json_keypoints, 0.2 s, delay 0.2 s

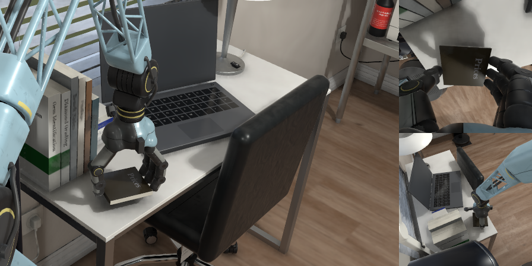R 667 280 55, 0 0 -100, 93 -38 0, 100, tips 0 -65 176, 30 59 178, 0 59 178, -30 59 178. Camera -202 -493 954, 70 47 -54, 62 -77 12
{"arm": {"points": [666.5, 280.0, 174.8, 611.3, 302.5, 54.6, 722.6, 257.4, 55.0], "thumb": [0.0, -64.7, 176.1], "index": [30.3, 58.8, 178.1], "middle": [0.0, 58.7, 178.0], "ring": [-30.3, 58.7, 178.0]}}

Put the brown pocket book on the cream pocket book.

{"arm": {"points": [739.8, 287.7, 208.1, 698.8, 321.3, 88.1, 780.8, 253.7, 88.1], "thumb": [0.0, -61.1, 175.9], "index": [30.3, 55.8, 178.1], "middle": [0.0, 55.7, 178.0], "ring": [-30.3, 55.6, 178.0]}}
